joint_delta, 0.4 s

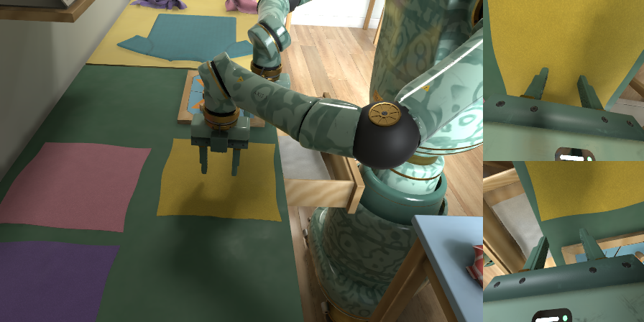R joints 78 7 -86 88 104 -111 31, 452 29 810, 0 0 -100, 100 -8 0, 56. L joints 74 31 -75 82 101 -106 -14, 556 183 794, 1 1 -100, -99 11 -1, 53. Torso joints 265. Base. Camera 577 760 1307, -9 -76 -65, -100 7 5

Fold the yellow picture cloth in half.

R503416533309473526388504 L491543514503502509459504 B500500500
